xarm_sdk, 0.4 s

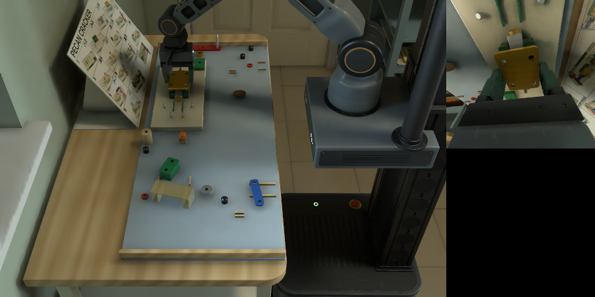R 559 -127 83, 0 1 -100, 100 2 0, 64. Base. Camera 375 1151 1025, 3 -71 -70, -100 -2 -2
arm.set_servo_cartesian([559.3, -126.8, 82.6, -179.8, -0.7, 91.0])
arm.set_gripper_position(575)
base.move(0.0, 0.0, 0.0)

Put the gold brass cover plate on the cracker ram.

arm.set_servo_cartesian([559.6, -126.7, 68.9, -179.9, -0.7, 91.0])
arm.set_gripper_position(485)
